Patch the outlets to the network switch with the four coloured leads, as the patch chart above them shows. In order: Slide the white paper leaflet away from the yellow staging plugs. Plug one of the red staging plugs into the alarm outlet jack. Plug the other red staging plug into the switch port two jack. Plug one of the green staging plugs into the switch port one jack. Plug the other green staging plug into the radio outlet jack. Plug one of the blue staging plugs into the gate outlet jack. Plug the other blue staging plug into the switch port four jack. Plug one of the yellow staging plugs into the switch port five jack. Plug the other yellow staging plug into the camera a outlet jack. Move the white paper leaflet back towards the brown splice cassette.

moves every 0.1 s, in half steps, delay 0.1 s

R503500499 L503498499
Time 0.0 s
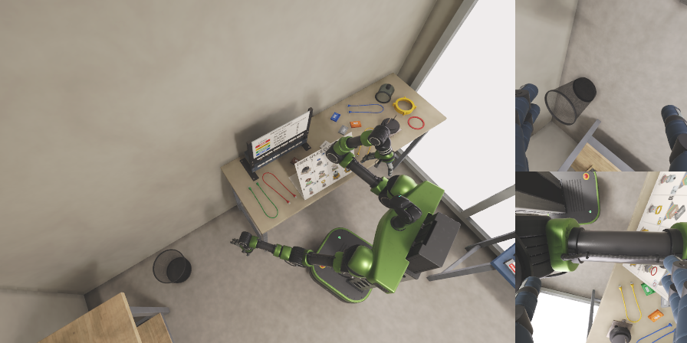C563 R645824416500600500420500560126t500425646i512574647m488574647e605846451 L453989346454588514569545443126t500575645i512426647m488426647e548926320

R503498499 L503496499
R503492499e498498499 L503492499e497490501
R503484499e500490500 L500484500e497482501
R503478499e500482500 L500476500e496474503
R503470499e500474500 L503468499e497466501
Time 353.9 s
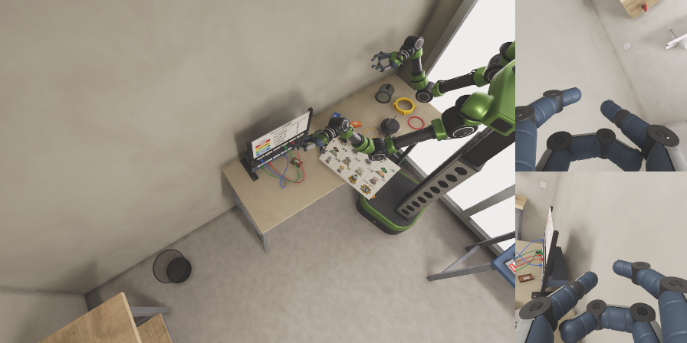C563 R660795563402516491485454588000t500488646i512521646m488478598e758846553 L537775418405522479507448415000t500508645i512471647m488522597e654829444

R522606431490488480500
R524604432490488480500
R522604431489486477500
R521604433489486477500
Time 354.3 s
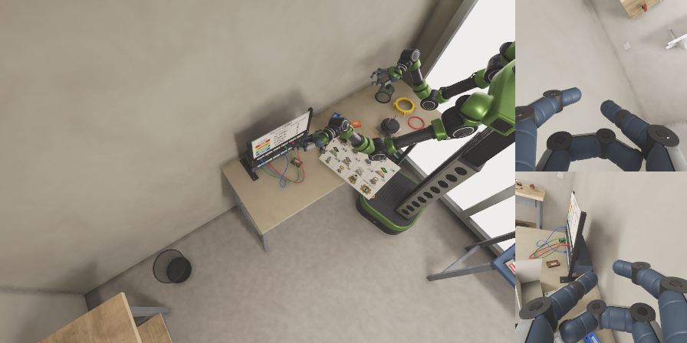C563 R664815550405527483474462589000t500488646i512521646m488478598e766853544 L537775418405522479507448415000t500508645i512471647m488522597e654829444

R521606433489486477500
R521606433490486475500
R521606433490486475500
R520604432491486473500
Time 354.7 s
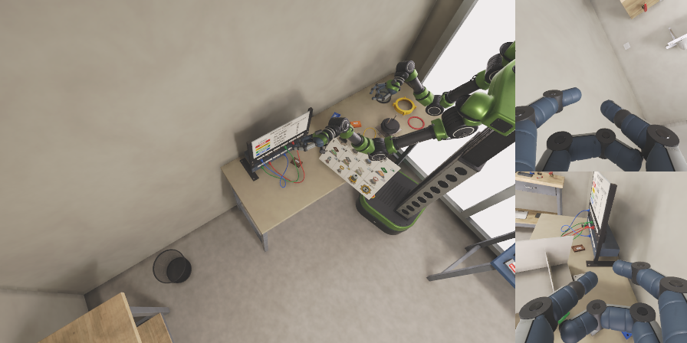C563 R667834538412539473462473588000t500488646i512521646m488478598e774858537 L537775418405522479507448415000t500508645i512471647m488522597e654829444

R520606432489486472500
R521604430489484472500
R521606433490484471500
R521604433490484471500
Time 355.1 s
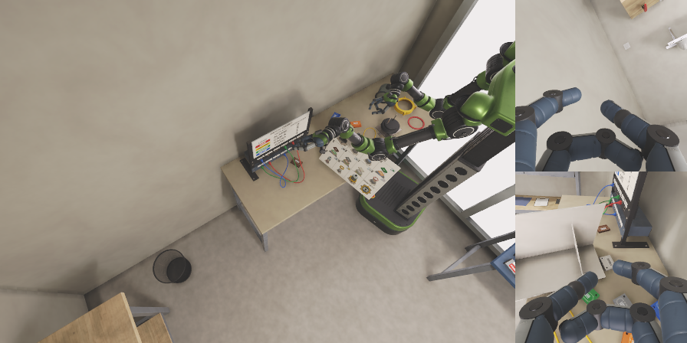C563 R670854525422550463450486586000t500488646i512521646m488478598e778860532 L537775418405522479507448415000t500508645i512471647m488522597e654829444

R520606432491484469500
R520604432491484469500
R520604432492482467500
R520604432492482465500
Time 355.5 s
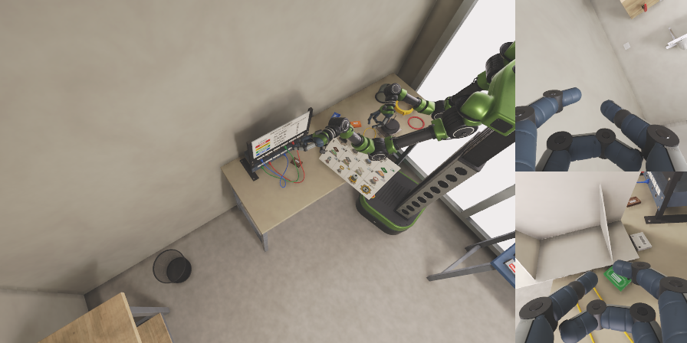C563 R673871514435560454442500581000t500488646i512521646m488478598e780861530 L537775418405522479507448415000t500508645i512471647m488522597e654829444

R519604434493482463500
R518604435493484463500
R516602443494486466500
R514598453495488473500
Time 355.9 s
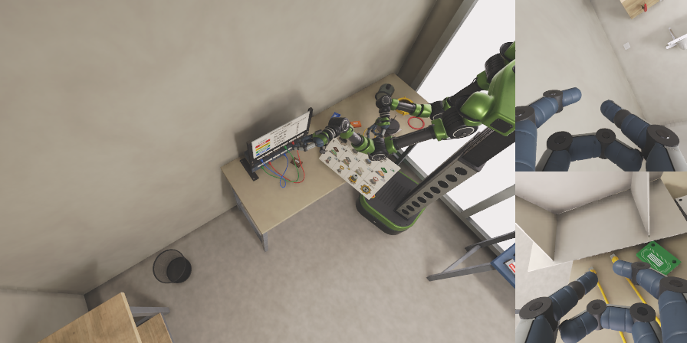C563 R677893500457571444435519573000t500488646i512521646m488478598e775859528 L537775418405522479507448415000t500508645i512471647m488522597e654829444

R510590469496492480500
R508578484499496488500
R505558494
R504538497
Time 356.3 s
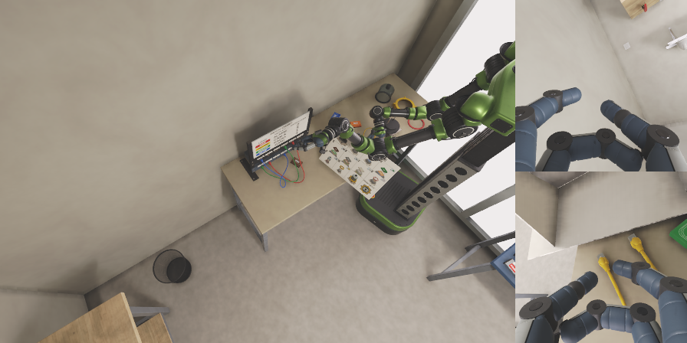C563 R679908494470574440434530569000t500488646i512521646m488478598e768857528 L537775418405522479507448415000t500508645i512471647m488522597e654829444

R503518499500500500500
R503506499
hold
hold
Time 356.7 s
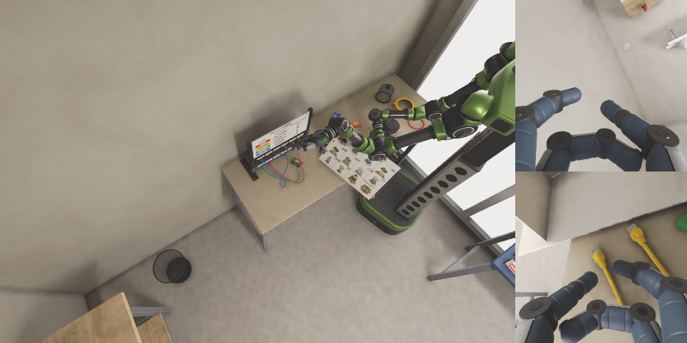C563 R679915493471574439434531569000t500488646i512521646m488478598e767856528 L537775418405522479507448415000t500508645i512471647m488522597e654829444

R500502496
R498508490
R495516482
R493520477
R492524474
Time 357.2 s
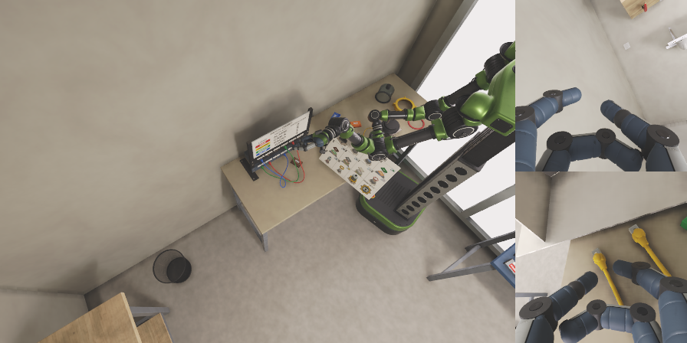C563 R678916492472574439434531569000t500488646i512521646m488478598e766856527 L537775418405522479507448415000t500508645i512471647m488522597e654829444

R493522477
R496520485
R500516491
R500512496
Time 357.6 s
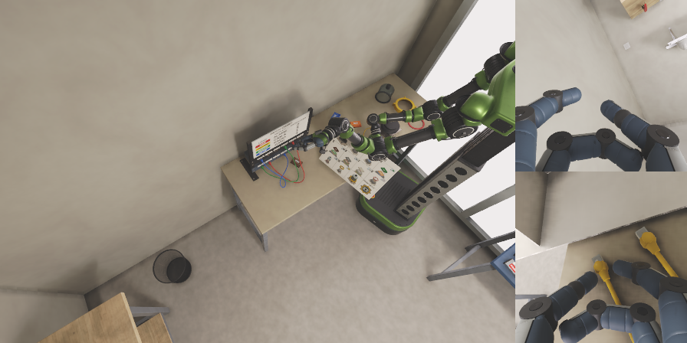C563 R677920488472574439434531569000t500488646i512521646m488478598e762854526 L537775418405522479506448415000t500508645i512471647m488522597e654829444

R501508498
R503506499i500502502
Ri500505503
Ri500508504
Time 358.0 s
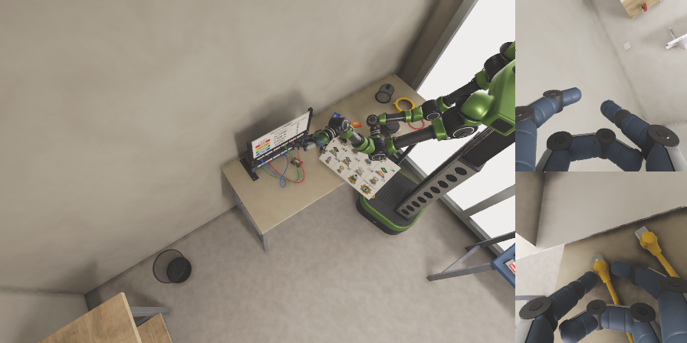C563 R676922487471574439434530569000t500488646i512519645m488478598e761854526 L537774418405522479507448415000t500508645i512471647m488522597e654829444

Ri500511504
Ri500514504
Ri500501504
R504506497i500481494
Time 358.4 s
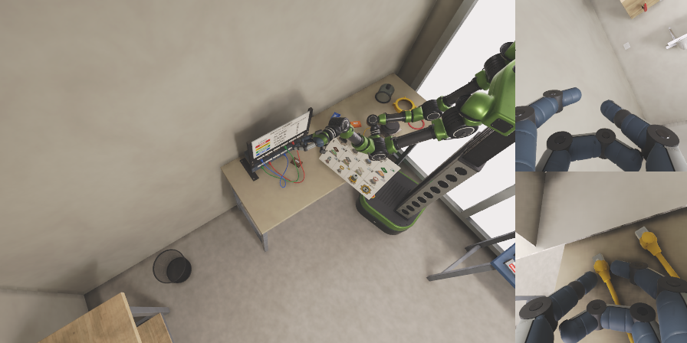C563 R676922487471574439434530569000t500488646i512519646m488478598e761854526 L537775418405522479507448415000t500508645i512471647m488522597e654829444

hold
hold
Rt500502499i500487495
Rt500504498i500487495
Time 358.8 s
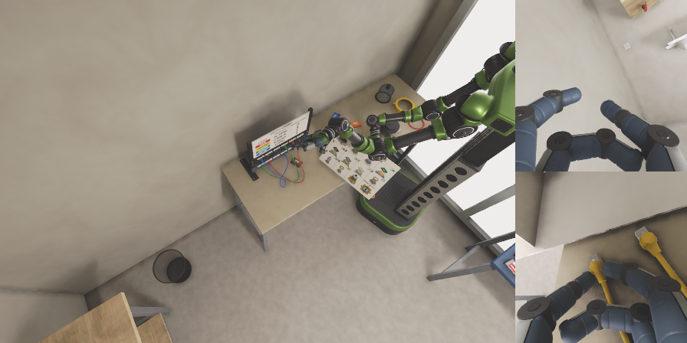C563 R676922487471574439434531569000t500485646i512509645m488478598e761854526 L537775418405522479506448415000t500508645i512471647m488522597e654829444

Rt500507497i500487495
Rt500510496i500486495
Rt500513495i500486494
Rt500516495i500485494
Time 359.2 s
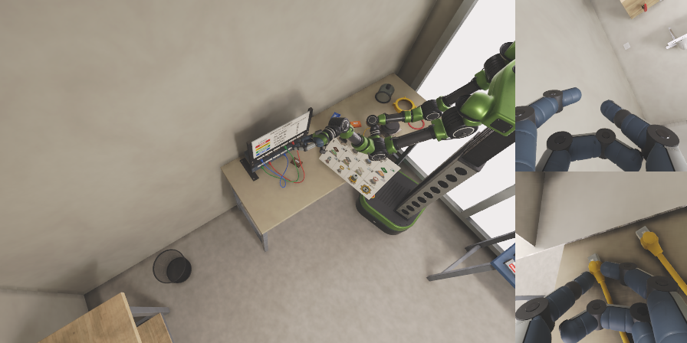C563 R676922487471574439434531569000t500484646i512508645m488478598e761854526 L537775418405522479507448415000t500508645i512471647m488522597e654829444

Rt500518494
Rt500520493
hold
hold
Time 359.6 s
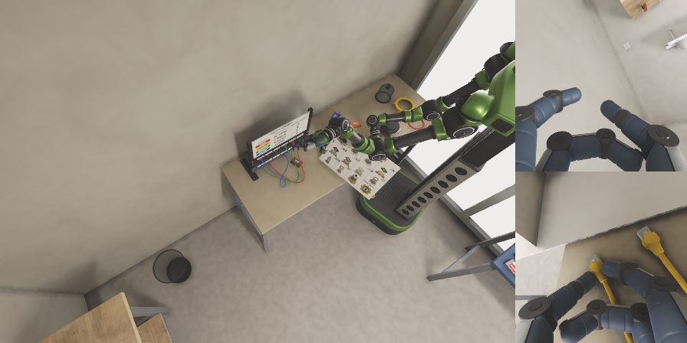C563 R676922487471574439434531569000t500487646i512510647m488478598e761854526 L537775418405522479507448415000t500508645i512471647m488522597e654829444

Rt500505499
Rt500512496
Rt500513495
hold
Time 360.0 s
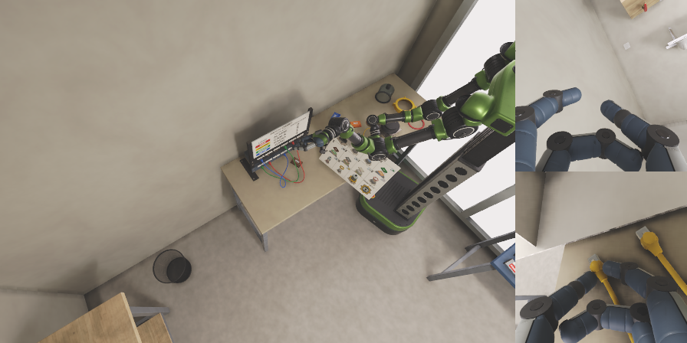C563 R676922487471574439434531569000t500487647i512510647m488478598e761854526 L537775418405522479506448415000t500508645i512471647m488522597e654829444

hold
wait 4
R504498500
R504492500
R504472500
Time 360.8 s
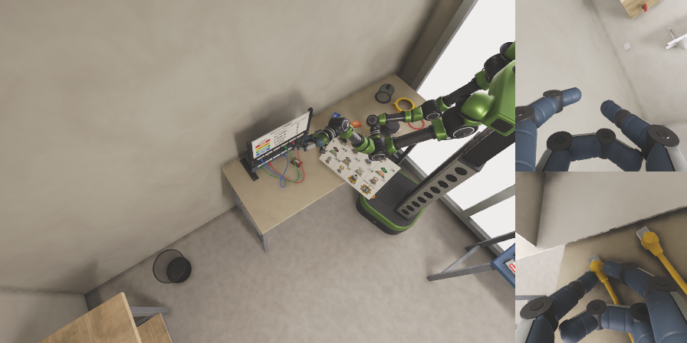C563 R676922487471574439434531569000t500488646i512511647m488478598e761854526 L537775418405522479507448415000t500508645i512471647m488522597e654829444

R504452502501500503500
R502428510501502507500
R501414521501504512500
R498406537501508521500
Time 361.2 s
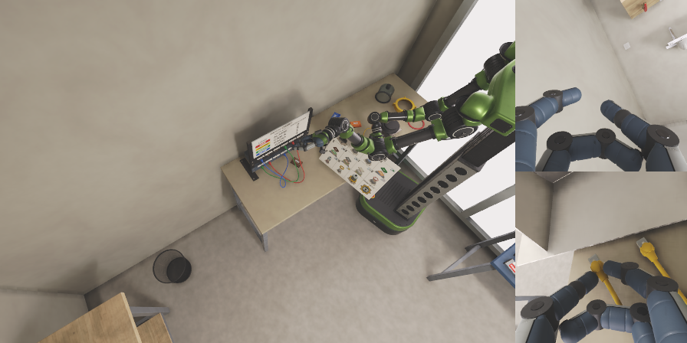C563 R676913488469574440434529569000t500488646i512511647m488478598e765856526 L537775418405522479506448415000t500508645i512471647m488522597e654829444

R495404551502512528500
R493402561504514533500
R490398566507514537500
R490396566506514538500
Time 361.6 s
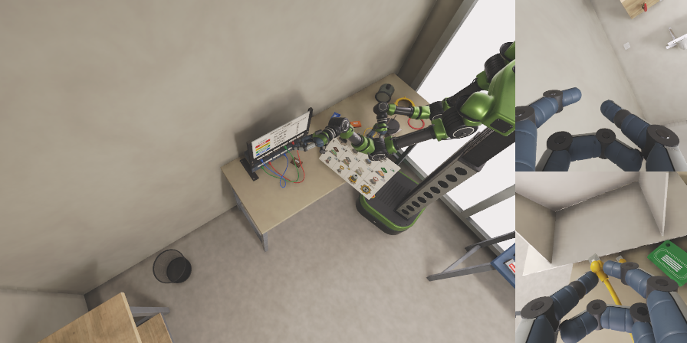C563 R674896497453569444435516575000t500488646i512511647m488478598e774859527 L537775418405522479506448415000t500508645i512471647m488522597e654829444

R490394566508514539500
R490392562509514537500
R488388557509512536500
R489386550508510535500
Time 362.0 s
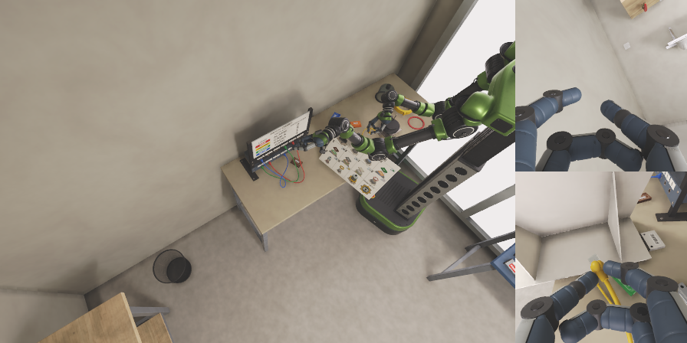C563 R672879508436559451440500580000t500488646i512511647m488478598e780861528 L537775418405522479507448415000t500508645i512471647m488522597e654829444

R488384548508510535500
R489382541509508536500
R488380539512508535500
R489378532512506535500
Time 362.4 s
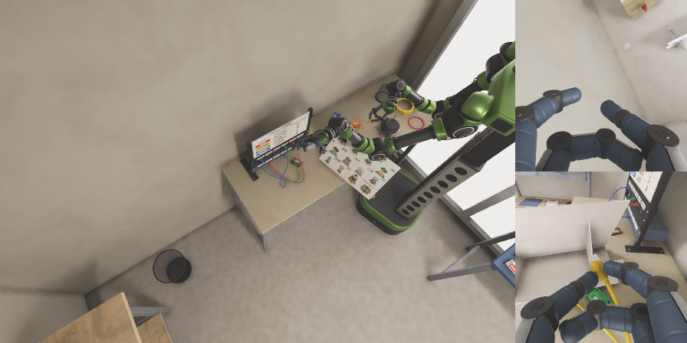C563 R669855517420545459447481583000t500488646i512511647m488478598e780861530 L537775418405522479507448415000t500508645i512471647m488522597e654829444

R488378530510506534500
R489378528510506534500
R490378526511504532500
R490376524511504532500
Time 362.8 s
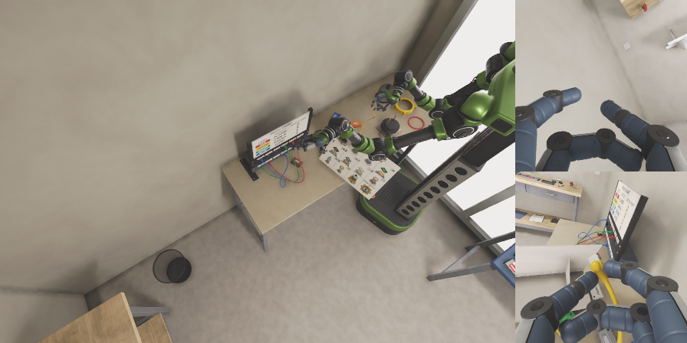C563 R666836522412532464455467583000t500488646i512511647m488478598e776859532 L537775418405522479507448415000t500508645i512471647m488522597e654829444

R490376524511504532500
R490376522511504532500
R490376520511504532500
R493376519512502530500
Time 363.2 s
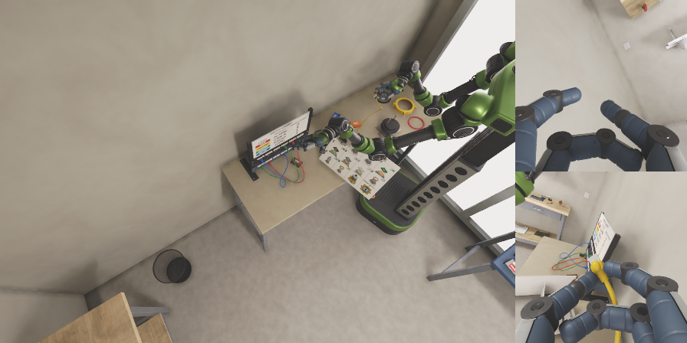C563 R663811527406515469466452581000t500488646i512511647m488478598e768856536 L537775418405522479507448415000t500508645i512471647m488522597e654829444

R493374519512502530500
R493374519512502530500
R494374517510504529500
R494374517511504528500
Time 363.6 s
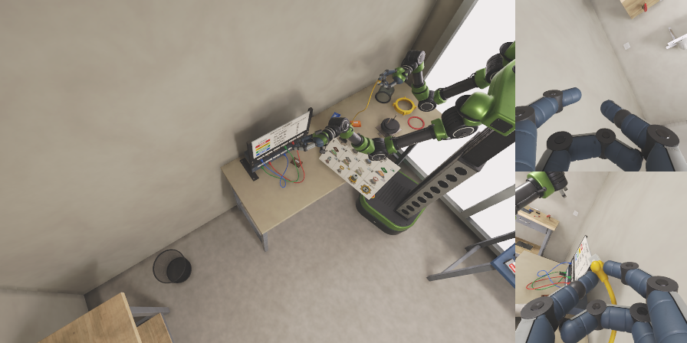C563 R661789531404500471477441577000t500488646i512511647m488478598e758850541 L537775418405522479507448415000t500508645i512471647m488522597e654829444

R495374515511502528500
R495374515511502528500
R496374513510502525500
R496374513510502525500
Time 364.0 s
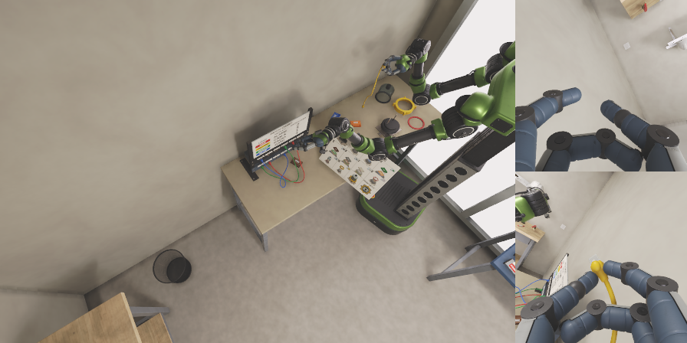C563 R659766534405486472488433573000t500488646i512511647m488478598e747841547 L537775418405522479507448415000t500508645i512471647m488522597e654829444

R496372513509502522500
R497374516509502522500
R497372516508502520500
R497374516507502519500
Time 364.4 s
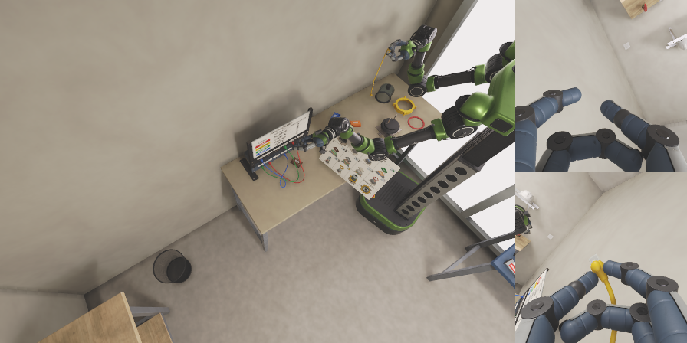C563 R658743536408475471498427569000t500488646i512511647m488478598e736828552 L537775418405522479507448415000t500508645i512471647m488522597e654829444

R496374513507502517500
R497384512506502516500
R497398510505502513500
R500422509505502509500
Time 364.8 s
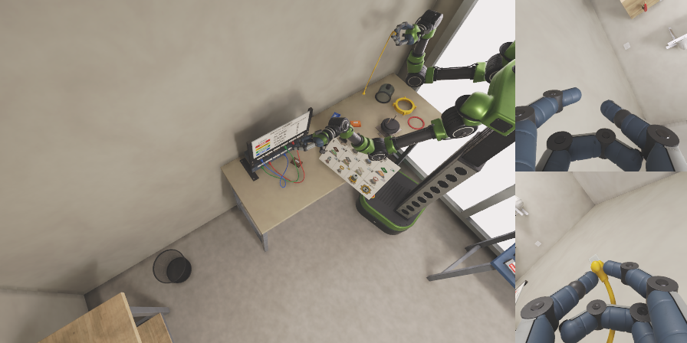C563 R656721539410467471506425566000t500488646i512511647m488478598e727812558 L537775418405522479507448415000t500508645i512471647m488522597e654829444

R504446506504502506500
R505472504
hold
hold
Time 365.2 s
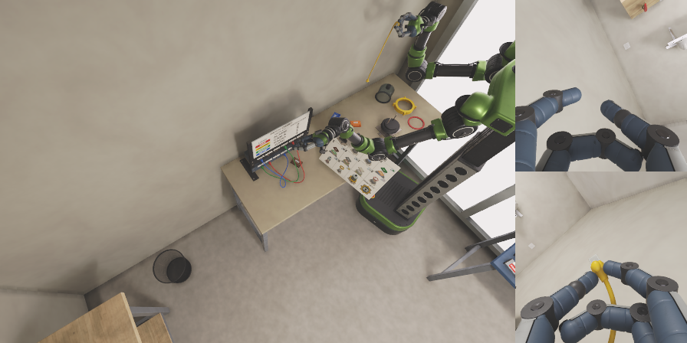C563 R656713540411464471510424564000t500488646i512511647m488478598e724803560 L537775418405522479507448415000t500508645i512471647m488522597e654829444

hold
hold
hold
hold
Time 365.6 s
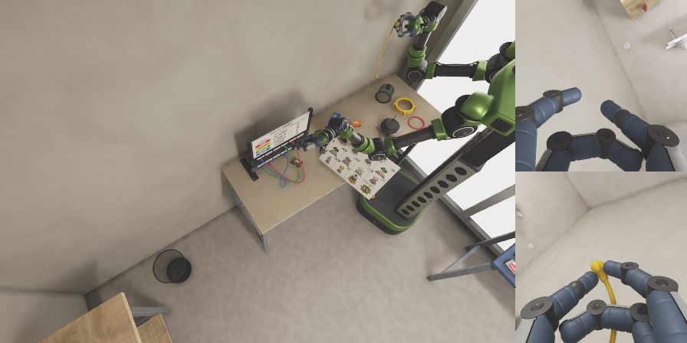C563 R656713540411464471510424564000t500488646i512511647m488478598e724803560 L537775418405522479506448415000t500508645i512471647m488522597e654829444

R507500499
hold
R506498501
hold
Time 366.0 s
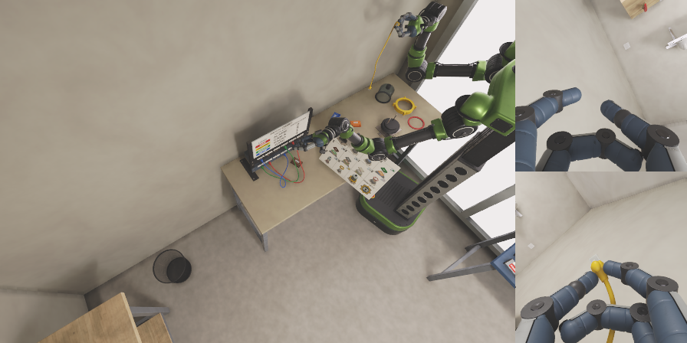C563 R656713540411464471510424564000t500488646i512511647m488478598e724803560 L537775418405522479507448415000t500508645i512471647m488522597e654829444

hold
hold
B499504500
B495512499
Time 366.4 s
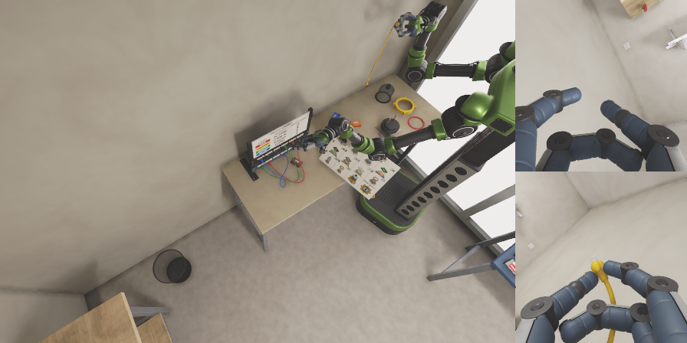C563 R656713540411464471510424564000t500488646i512511647m488478598e724803560 L537775418405522479507448415000t500508645i512471647m488522597e654829444

B490524499
B486534499
B483543499
B480549498
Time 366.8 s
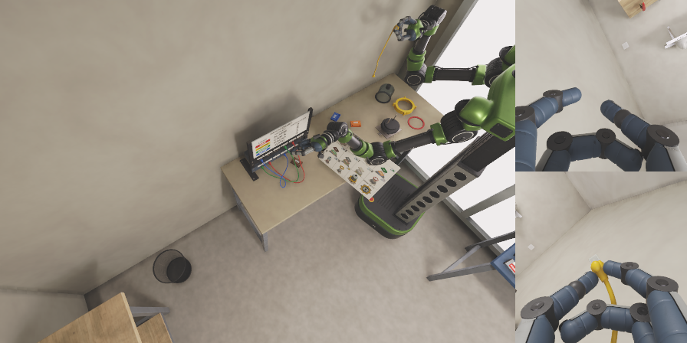C563 R653713530411464472510424565000t500488646i512511647m488478598e720803551 L533774409405522479506448415000t500508645i512471647m488522597e650829435

B479552498
R502500501 B479553498
B480551498
B481546498
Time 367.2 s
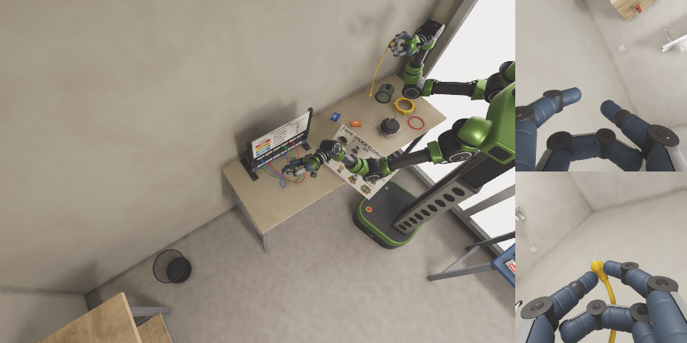C563 R642713506411464472510424564000t500488646i512511647m488478598e712803529 L523775385405522480506448415000t500508645i512471647m488522597e641829413

B484539498
B488531499
B492521499
B496510500
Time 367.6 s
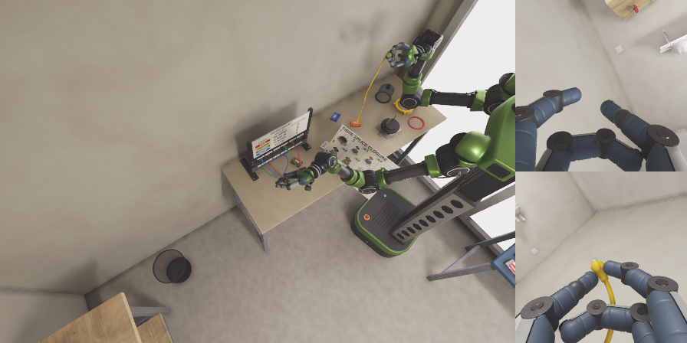C563 R636713491411464473511424564000t500488646i512511647m488478598e705803512 L516775371405522481505448415000t500508645i512471647m488522597e634829397

B498505500
B499510500
B497521499
B496532498
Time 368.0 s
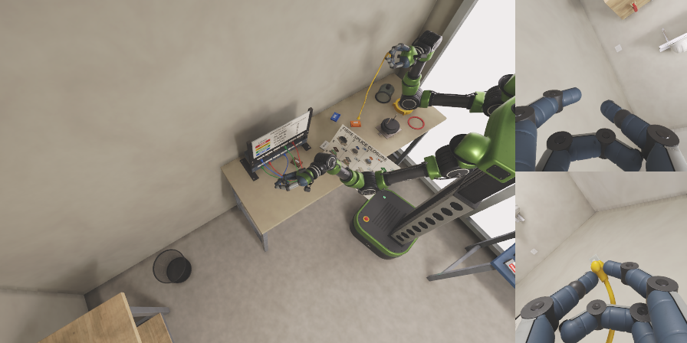C563 R636713491411464473511424565000t500488646i512511647m488478598e703803508 L515774371404522480505448415000t500508645i512471647m488522597e631829393

B494540498
B493547499
B493551499
B493554498
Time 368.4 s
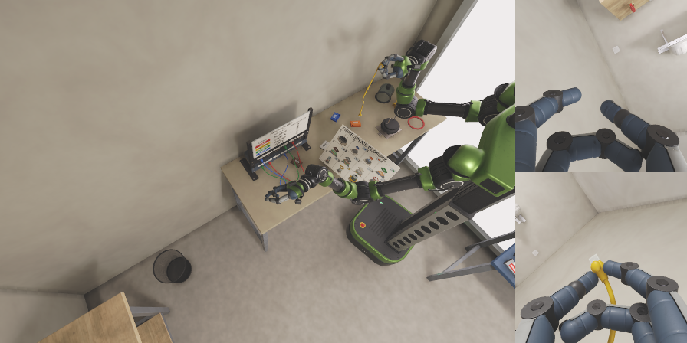C563 R623713473411464473511424564000t500488646i512511647m488478598e693803494 L503775354404522481505448415000t500508645i512471647m488522597e621829380

B493554497
B493553497
B493551498
B493547499
